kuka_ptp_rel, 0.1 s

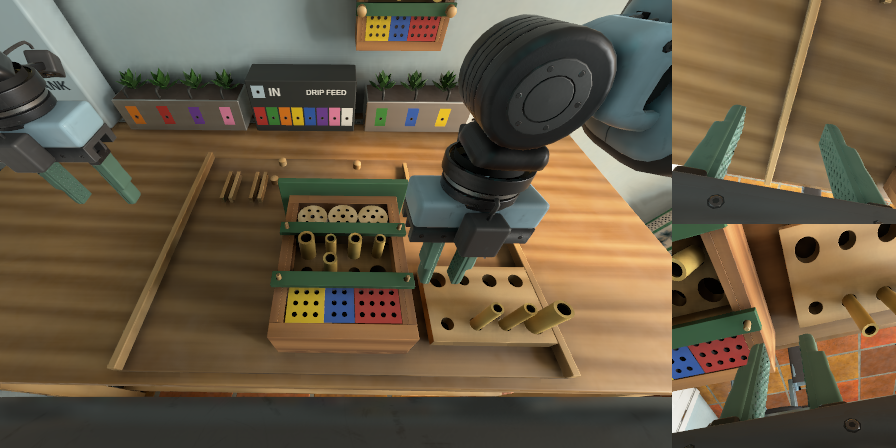R joints 141 37 -100 125 117 -84 85, 347 -125 143, -18 1 -98, -1 -100 0, 26. L joints 145 63 -104 113 104 -93 49, 455 319 165, 1 -1 -100, -1 -100 1, 61. Torso joints 382. Base. Head 0 53. Camera 198 0 436, 60 0 -80, 0 -100 0

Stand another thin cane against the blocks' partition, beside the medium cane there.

R: PTP_REL {A1 0.65, A2 3.44, A3 -1.16, A4 1.15, A5 1.17, A6 -1.00, A7 -2.33}
